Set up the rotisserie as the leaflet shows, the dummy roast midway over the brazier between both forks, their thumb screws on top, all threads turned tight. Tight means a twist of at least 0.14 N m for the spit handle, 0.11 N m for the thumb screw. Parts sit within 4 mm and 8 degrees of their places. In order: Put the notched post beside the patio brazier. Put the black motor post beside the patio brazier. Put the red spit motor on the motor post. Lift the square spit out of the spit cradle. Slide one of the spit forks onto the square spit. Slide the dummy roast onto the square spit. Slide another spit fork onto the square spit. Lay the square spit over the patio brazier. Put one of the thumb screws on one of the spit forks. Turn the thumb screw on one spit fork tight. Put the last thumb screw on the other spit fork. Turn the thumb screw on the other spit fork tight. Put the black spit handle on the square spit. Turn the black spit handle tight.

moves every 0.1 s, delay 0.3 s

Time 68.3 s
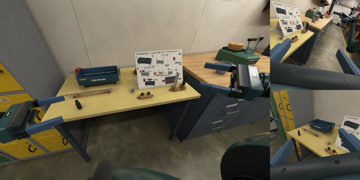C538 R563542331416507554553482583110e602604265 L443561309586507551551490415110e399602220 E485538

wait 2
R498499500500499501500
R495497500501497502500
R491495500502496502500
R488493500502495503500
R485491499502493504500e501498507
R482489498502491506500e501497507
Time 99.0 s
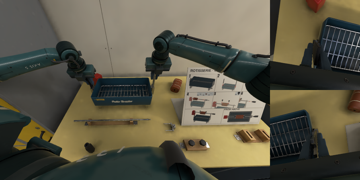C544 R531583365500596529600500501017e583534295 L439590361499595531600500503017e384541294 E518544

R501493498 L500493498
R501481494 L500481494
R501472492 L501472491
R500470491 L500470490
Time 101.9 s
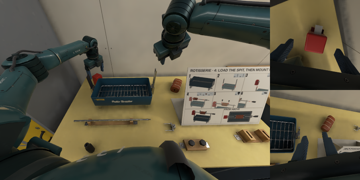C544 R540552358518581556590464523035e593514287 L434602398488599507549500587096e414545324 E518544

L498517501
L498516501
L499510501
hold
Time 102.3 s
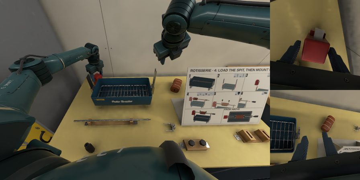C544 R540552358518581556590464523035e593514287 L433611398487599507548500588068e416549324 E518544

hold
L500500500500500500460
L500500500500500500460
L500500500500500500460
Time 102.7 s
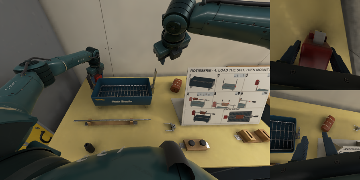C544 R540552358518581556590464523035e593514287 L433615399487599507548500588068e417551324 E518544

L500500500500500500460
L500500500500500500490
L500500500500500500490
L500500500500500500490
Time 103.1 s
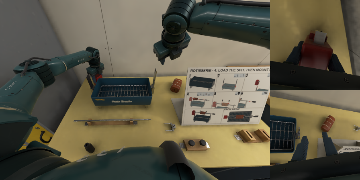C544 R540552358518581556590464523035e593514287 L433615399487599507548500588052e417551324 E518544

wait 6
L499499500
hold
hold
hold
L500489500
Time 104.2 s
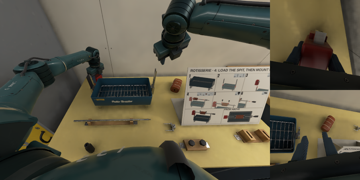C544 R540552358518581556590464523035e593514287 L432615399488599507548500588052e416551324 E518544

L499478499500503500500
L490465495498518499500
L480457489495534499500
L478451484495542498500
L482450480495543498500
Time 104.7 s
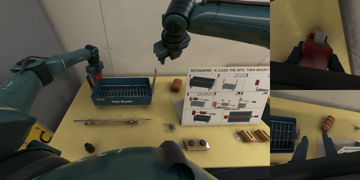C544 R540552358518581556590464523035e593514287 L432611399488599507550500587052e415549323 E518544

L485451478496543498500
L487451477496544498500
L488452476497543498500
L489452474498543497500
